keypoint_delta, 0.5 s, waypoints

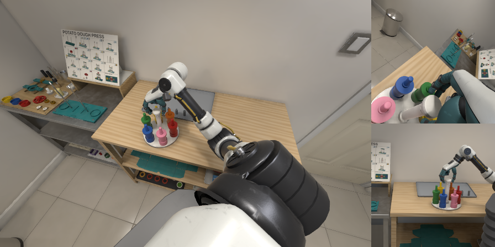R -135 476 467, 1 100 1, -99 1 12, 46, tips 15 16 124, 24 77 126, 6 78 125, -9 40 66, -21 39 59. Base. Head -44 50. Camera 648, 0 77 64, 100 -1 0

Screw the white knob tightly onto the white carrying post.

R499499502478500537518499462t500502500i500489500m500490500r500500500l501500500 B500500500
